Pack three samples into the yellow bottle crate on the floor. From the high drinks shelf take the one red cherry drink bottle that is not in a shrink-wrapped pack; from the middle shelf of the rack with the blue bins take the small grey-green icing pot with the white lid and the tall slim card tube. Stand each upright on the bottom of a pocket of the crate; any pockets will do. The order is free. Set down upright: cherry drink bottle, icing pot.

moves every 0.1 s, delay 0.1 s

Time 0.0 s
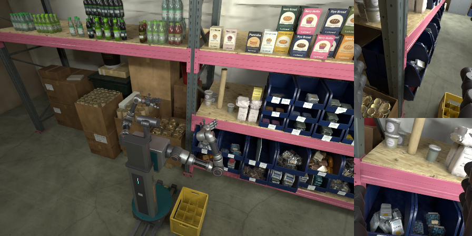C534 R570757618535510593590468470126t500425645i523574647m500574647r477574647e587822540 L450755699597522499500498400126t500576645i523426647m500426647r477426647e357817697

hold
L499495496
L498488490500501501500
L497478482500502502500
L497468474500502503500
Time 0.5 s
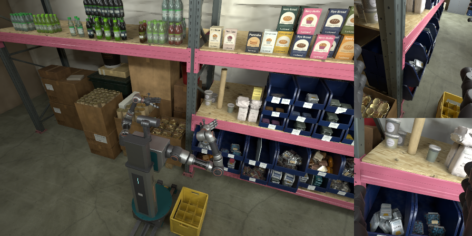C534 R570757618535510593590468470126t500425645i523574647m500574647r477574647e587822540 L449751696597523498499498400126t500576645i523426647m500426647r477426647e357814697

L496461470501500503500
L496458468501499503500
L497457469500498503500
L498456470500496502500
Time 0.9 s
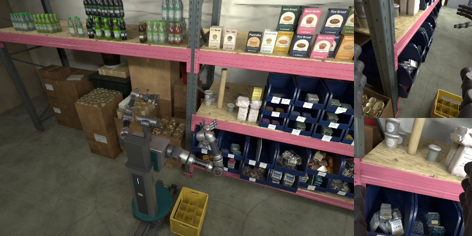C534 R570757618535510593590468470126t500425645i523574647m500574647r477574647e587822540 L448734683596528499499499400126t500576645i523426647m500426647r477426647e360796699

L499456470500494501500
L500456471500493501500
L500455472501492501500
L500455472501491501500
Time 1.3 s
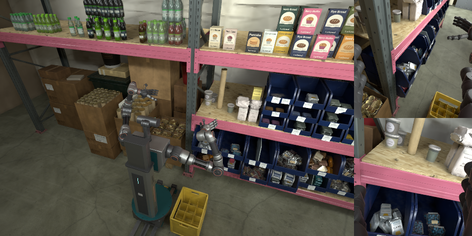C534 R570757618535510593590468470126t500425645i523574647m500574647r477574647e587822540 L448715670595530507508499400126t500576645i523426647m500426647r477426647e364773696

L500454472500490500500
L500454473500489500500e509447471
L500454474500488501500
L500454473500488501500
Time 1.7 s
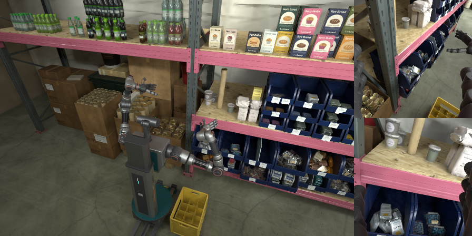C534 R570757618535510593590468470126t500425645i523574647m500574647r477574647e587822540 L448695659592532522523499403126t500576645i523426647m500426647r477426647e367749685

L499455473501487500500
L498456475501487500500
L498462479500489500500
L499472484500491500500
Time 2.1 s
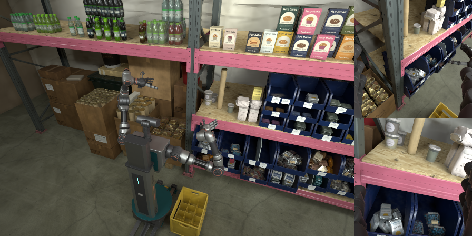C534 R570757618535510593590468470126t500425645i523574647m500574647r477574647e587822540 L448675648586534539541500409126t500576645i523426647m500426647r477426647e371727666

L500484492500494500500
L500494498
hold
hold
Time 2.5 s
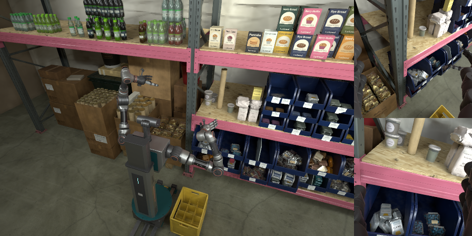C534 R570758618535510593590468470126t500425645i523574647m500574647r477574647e587822540 L448669644583534545547500412126t500576645i523426647m500426647r477426647e372719655

hold
B504500500
B515500500
B529500500
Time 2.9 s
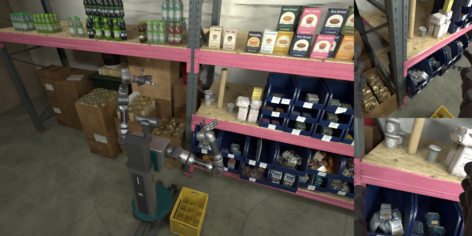C534 R570757618535510593590468470126t500425645i523574647m500574647r477574647e587822541 L448669645583534545547500412126t500576645i523426647m500426647r477426647e373719656

B542501500
B552501500
B559500500
B560500500
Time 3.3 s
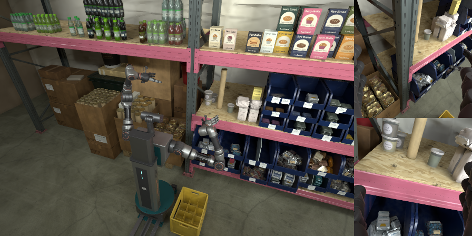C534 R577757637535510593590468470126t500425645i523574647m500574647r477574647e592822557 L454670664583534545547500412126t500576645i523426647m500426647r477426647e378719672

B557501501
B551501501
B542500500
B529500500
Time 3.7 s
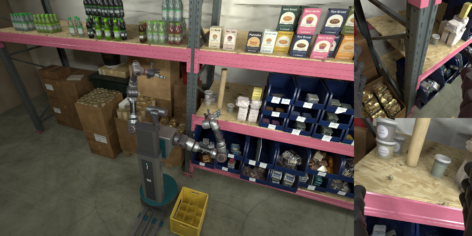C534 R585758661535510593590468470126t500425645i523574647m500574647r477574647e601822581 L462670688583534545547500412126t500576645i523426647m500426647r477426647e386719695

B514500500
hold
hold
hold
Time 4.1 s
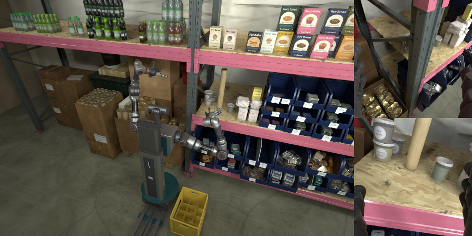C534 R587758666535510593590468470126t500425645i523574647m500574647r477574647e603822588 L464670692583534544547500412126t500576645i523426647m500426647r477426647e389719703

hold
hold
hold
hold
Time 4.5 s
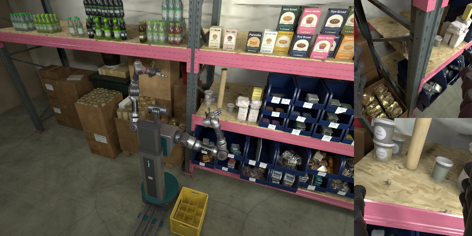C534 R587758666535510593590468470126t500425645i523574647m500574647r477574647e603822588 L464670692583534545547500412126t500576645i523426647m500426647r477426647e389719703

hold
Ri500506498r500506498
Ri500516492r500516492
Ri500516492r500516492
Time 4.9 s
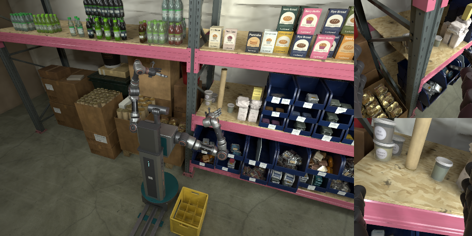C534 R587758666535510593590468470126t500425645i523577646m500574647r477577646e603822588 L464670692583534545547500412126t500576645i523426647m500426647r477426647e389719703

Ri500522486r500522486
Ri500516488r500516488
Ri500509493r500509493
Ri500504496r500504496
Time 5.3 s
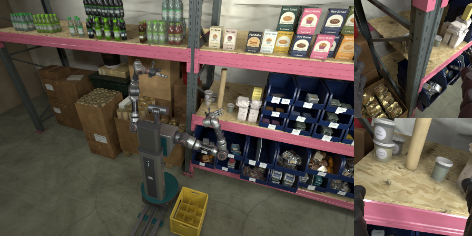C534 R587758666535510593590468470126t500424645i523599633m500574647r477599633e603822588 L464670692583534545547500412126t500576645i523426647m500426647r477426647e389719703

hold
R501500501t500503500m500497500
R503499505499503501500t500509500m500491500
R506499511497507503500t500512500m500488500
R510498519495511505500t500511500m500489500
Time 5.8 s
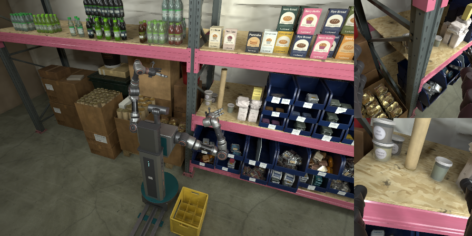C534 R588757667536511592589468468124t500428645i523598633m500569647r477598633e604821587 L464670692583534545547500412126t500576645i523426647m500426647r477426647e389719703

R513497525495514506500t500509499m500490499
R515496528495515507500t500507499m500496499
R516497529495516508500t500506500m500496500
R516496529496516508500t500501501i500504497m500490501r500504497
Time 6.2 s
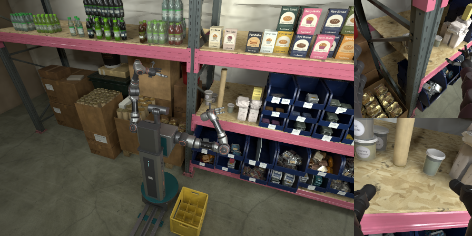C534 R593757676552522583585473454098t500440645i523598633m500556647r477598633e605799583 L464670692583534545547500412126t500576645i523426647m500426647r477426647e389719703

R516496529496516508500t500519502i500501499m500463497r500501499
R517496529497516508500t500501500i500504496m500500499r500504496
R518497529497516509500t500500499m500510500e486443522
R520497530498516509500m500519500
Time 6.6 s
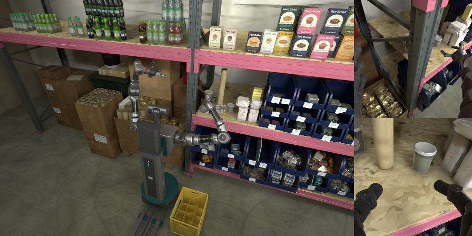C534 R601755689567534566574479436068t500450647i523600632m500535646r477600632e600769585 L464670692583534545547500412126t500576645i523426647m500426647r477426647e389719703

R521497530498515509500
R522496529499515509500
R523496528500515509500
R526497528500514510500
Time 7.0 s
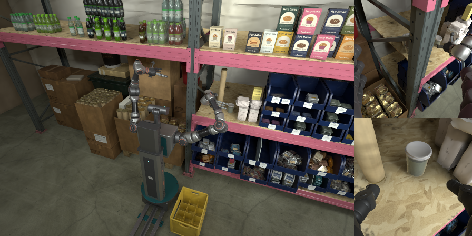C534 R610754702575546548559487421091t500445645i523603629m500554647r477603629e593749598 L464670692583534545547500412126t500576645i523426647m500426647r477426647e389720702

R529497527501513511500e492485539
R532497526501512511500
R533498522502511510500
R527498516502507507500
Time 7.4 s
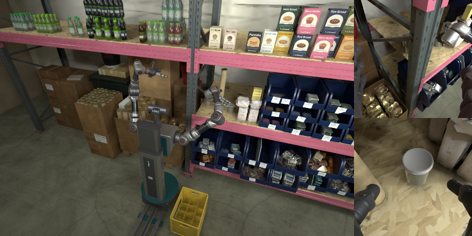C534 R622753713574559532543495410092t500445645i523603629m500554646r477603629e589741615 L464670692583534545548500412126t500576645i523426647m500426647r477426647e389719703

R519499510501504505500
R510499504
hold
hold
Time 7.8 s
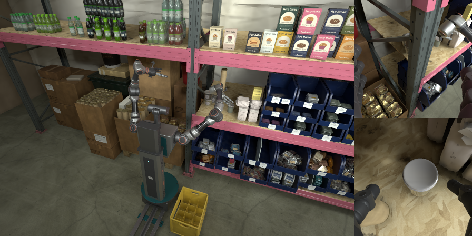C534 R631753718571565527536500407092t500445645i523603629m500554646r477603629e587741624 L464670692583534545547500412126t500576645i523426647m500426647r477426647e389719703

hold
hold
R501509496502500497500
R504519493503500494500
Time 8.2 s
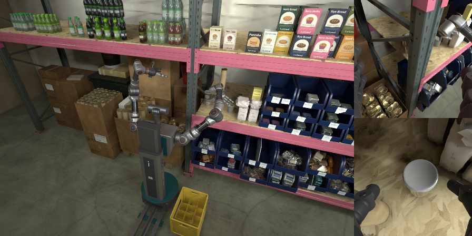C534 R631753718571564527536500407092t500445645i523603629m500554646r477603629e587741623 L464670692583534545547500412126t500576645i523426647m500426647r477426647e389719703

R512526494503500494500
R519528499502500495500e513517492
R521524504501500497500
R519517507t500503500m500497500
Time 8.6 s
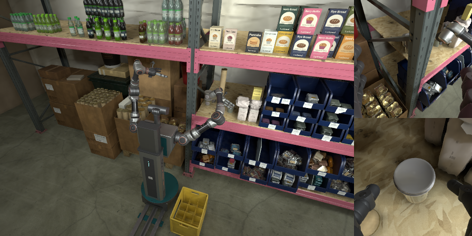C534 R635762717577557530536500407092t500445645i523603629m500554646r477603629e592746618 L464670692583534545547500412126t500576645i523426647m500426647r477426647e389719703

R515511506t500504500i500499501m500495501r500499501
R511508504t500508500i500497503m500489501r500497503
R506504501t500500499i500500501m500498500r500500501
R502501500t500504500i500498501m500493500r500498501
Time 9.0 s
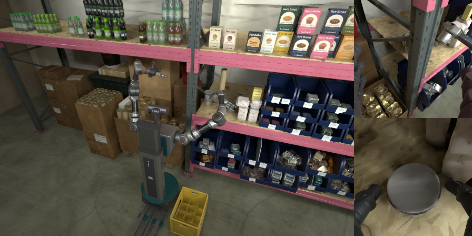C534 R642768719577556530536500407083t500448645i523602630m500549647r477602630e594749620 L464670692583534545547500412126t500576645i523426647m500426647r477426647e389719703

R500500500t500498500i500501499m500504500r500501499
Rt500501500m500499500
Rt500504500m500496500
Rt500505500m500496500
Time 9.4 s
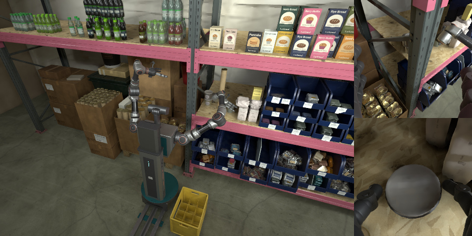C534 R643769719577556530536500407080t500449645i523600632m500547647r477600632e594749620 L464670692583534545547500412126t500576645i523426647m500426647r477426647e389719703

Rt500505500m500496500
Rm500496500
hold
Rt500502500m500500499
Rt500503500
Rt500504500
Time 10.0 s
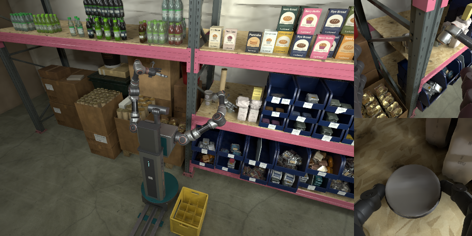C534 R643769719577556530536500407070t500454645i523600631m500542647r477600631e594749620 L464670692583534545547500412126t500576645i523426647m500426647r477426647e389719703

Rt500501500m500497500
Rt500504500i500501499m500489500r500501499
Rt500508499i500497502m500483498r500497502
Rt500511499i500494505m500482498r500494505
Rt500513498i500493505m500483497r500493505
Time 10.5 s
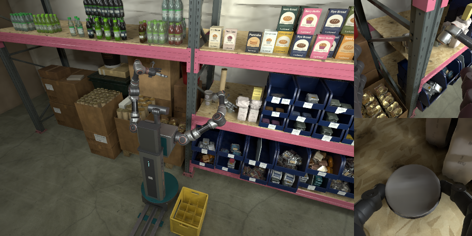C534 R643769719577556530536500407067t500456645i523599633m500540647r477599633e594749620 L464670692583534545547500412126t500576645i523426647m500426647r477426647e389719703

Rt500514499i500495503m500483498r500495503
Rt500513499i500496503r500496503
Ri500494504r500494504
R500499500
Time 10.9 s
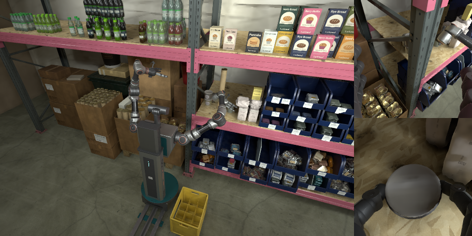C534 R643769719577556530536500407065t500457645i523591638m500539647r477591638e594749620 L464670692583534545547500412126t500576645i523426647m500426647r477426647e389719703

Ri500497502m500482497r500497502
R499496500
R499490500
R495485498
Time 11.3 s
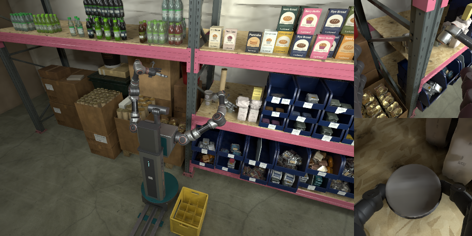C534 R643768719577556530536500407065t500457645i523587641m500540647r477587641e594749620 L464670692583534545547500412126t500576645i523426647m500426647r477426647e389719703

R487483495
R476485491
R465491487500501500500
R458494484e497494487
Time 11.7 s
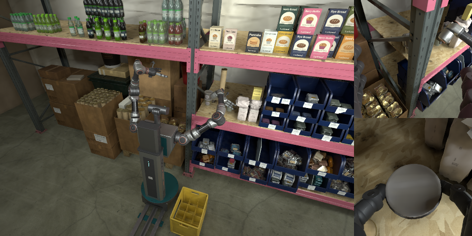C534 R637762717577556530536500407065t500457645i523587641m500540647r477587641e592746618 L464670692583534545547500412126t500576645i523426647m500426647r477426647e389719703

R455494481e497495485
R455492477500499500500e496495482
R456491475500497500500
R458490472499495501500
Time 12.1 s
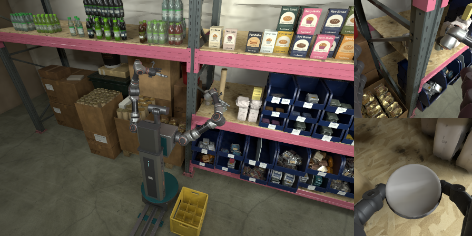C534 R619759709578555531536501407065t500457645i523587641m500539647r477587641e590743611 L464670692583534545547500412126t500576645i523426647m500426647r477426647e389719703

R459490470499492501500
R460492469499490501500
R461494468500489501500e505512473
R461495466500488500500e507516474
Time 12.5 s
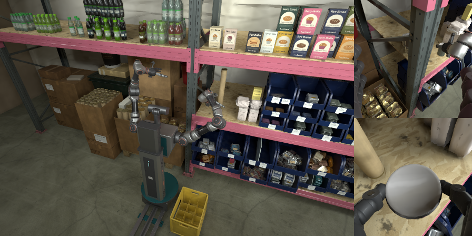C534 R601755696574555539547500412065t500457645i523587641m500539647r477587641e590744599 L464670692583534544547500412126t500576645i523426647m500426647r477426647e389720703

R462498466499487500500e506518475
R462500467499487501500
R462501469499488501500
R467502474499490501500
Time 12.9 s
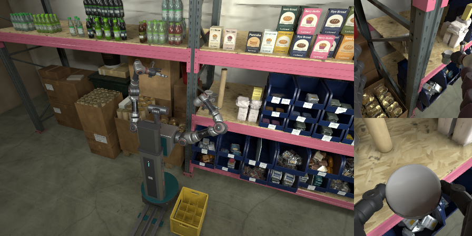C534 R584754681565555552562500422065t500457645i523587641m500539647r477587641e592751589 L464670692583534545547500412126t500576645i523426647m500426647r477426647e389720703

R475502481499493501500
R485501489
R493500496
R498500500500499500500
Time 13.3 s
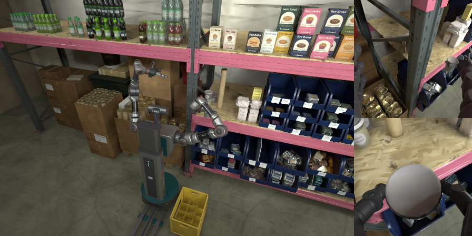C534 R573755672559555559570500429065t500457645i523587641m500539647r477587641e592754584 L464670692583534545547500412126t500576645i523426647m500426647r477426647e389720703

hold
hold
B500500495
B500500482
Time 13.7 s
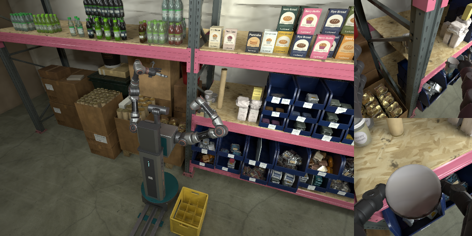C534 R572755672559555559571500429065t500457645i523587641m500539647r477587641e593754583 L464670692583534545547500412126t500576645i523426647m500426647r477426647e389720703

B500500464
B500500449
B501500441
B501500441
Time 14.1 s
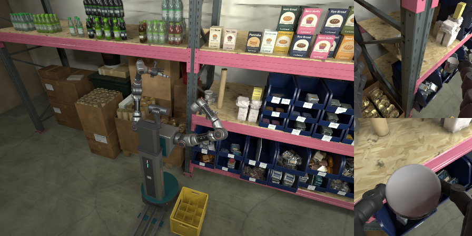C534 R577755660564556553564500423065t500457645i523587641m500539647r477587641e589754570 L471670690587534536539500408126t500576645i523426647m500426647r477426647e398720708

B501500448
B500500462
B500500480
hold
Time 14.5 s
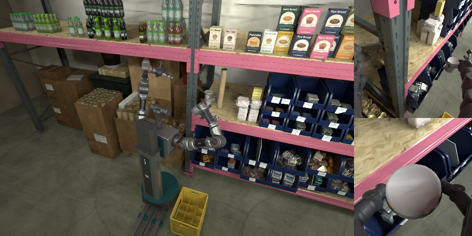C534 R583755640571555543551500414065t500457645i523587641m500539647r477587641e580754549 L483670686591534522524500403126t500576645i523426647m500426647r477426647e413720715

hold
hold
hold
hold
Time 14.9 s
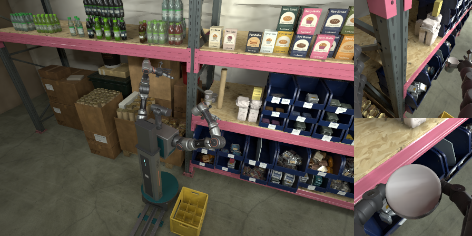C534 R583755639572556542550500414065t500457645i523587641m500539647r477587641e579754548 L483670686592534522523500403126t500576645i523426647m500426647r477426647e414720715

R503509500500499501500t500511499m500484498
R507521501499497502500t500509499m500487498
R513534502498496503500t500507500m500489499
R517544501498495504500i500501499m500490499r500501499
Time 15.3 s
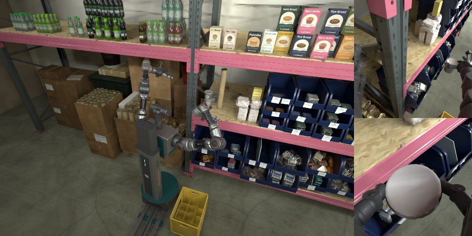C534 R584759639570557543552500415065t500457645i523587641m500540647r477587641e581758547 L483670686592534522523500403126t500576645i523426647m500426647r477426647e414720715

R518549499497495504500t500506500m500491499
R518550498497497504500m500492499
R518550497497498504500t500506499i500500499r500500499
R518550496497499504500t500505499m500493499
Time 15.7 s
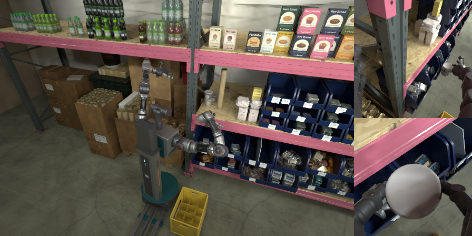C534 R592780639564562545557500418066t500456645i523587641m500540647r477587641e589777545 L484670685592534522523500403126t500576645i523426647m500426647r477426647e414720715

R517550494497501505500i500499500r500499500
R516550492497502505500t500505500
R515550490497503504500e495555498
R514550489496505504500i500501500r500501500e492552498
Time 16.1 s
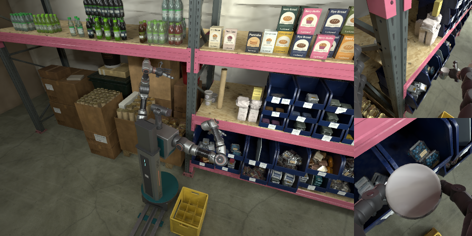C534 R600803637560568542557501418066t500456645i523586641m500540646r477586641e592803545 L484670686592534522523500403126t500576645i523426647m500426647r477426647e414720715

R513550487496507505500e488550497
R511549487497507505500e483542491
R509550484497508505500e478531485
R506550482497510505500e477520481
